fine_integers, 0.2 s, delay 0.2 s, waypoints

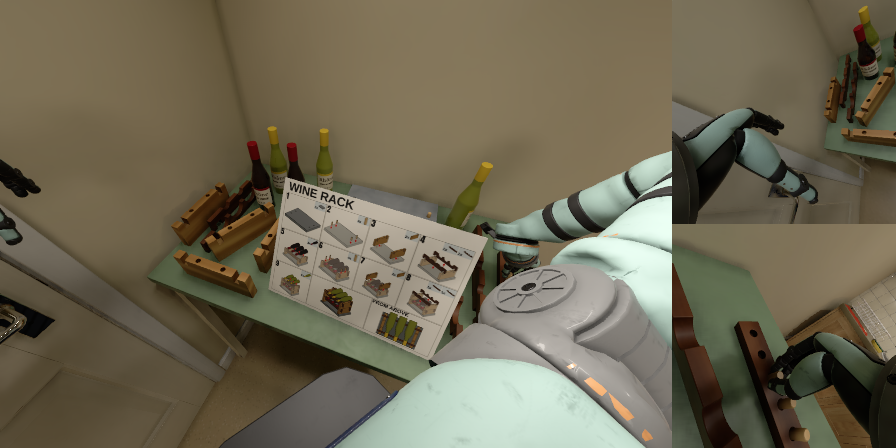R 125 -629 38, 0 0 -100, -44 -90 0, 6, tips 13 28 104, 21 46 106, 5 46 106. L 477 176 379, 0 0 -100, -100 0 0, 81, tips 13 10 103, 18 -89 104, 3 -90 105. Base. Head -32 46. Camera 82 -44 607, 56 -36 -74, -52 -85 2
12474,-62861,3818,-30588,7057,-1,614,1286,2769,10445,2066,4650,10572,507,4637,10579,47673,17576,37859,22208,-22199,-70,8060,1268,1031,10332,1784,-8903,10426,343,-8953,10525,0,0,0,-5506,7996

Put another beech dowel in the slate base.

12509,-62864,3784,-30535,7180,108,0,1380,3925,10096,1863,4202,10369,487,4158,10266,47699,17559,37849,22208,-22201,-9,8060,1268,1031,10332,1784,-8903,10426,343,-8953,10525,69,7,3,-5501,7994
